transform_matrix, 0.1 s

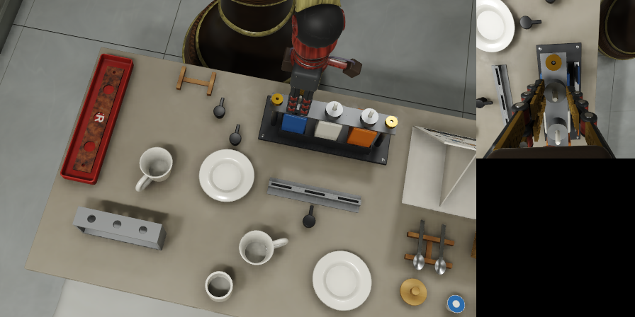R 457 395 160, 0 0 -100, -93 -37 0, 33. Camera 965 582 1221, -29 -19 -94, -57 82 0
matrix: 0.370 -0.929 -0.002 0.457 -0.929 -0.370 0.000 0.395 0.000 0.002 -1.000 0.160; gripper: 0.033

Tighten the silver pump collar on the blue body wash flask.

matrix: 0.365 -0.931 -0.002 0.458 -0.931 -0.365 0.000 0.395 -0.001 0.002 -1.000 0.160; gripper: 0.044
